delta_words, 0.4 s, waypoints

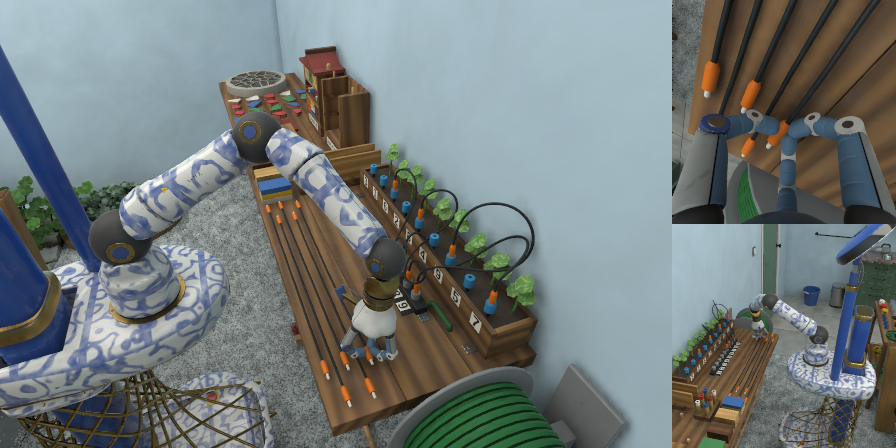R 43 737 508, -11 99 -10, 94 14 32, 7, tips 0 -14 130, 8 8 130, -4 9 130. Base. Camera 750, -2 61 79, 100 3 0

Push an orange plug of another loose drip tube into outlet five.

R right 9 up 36 away 1 tipaway 12 cw 4 tipright 20 close 5t500518487i481485479m516484480 B500500500
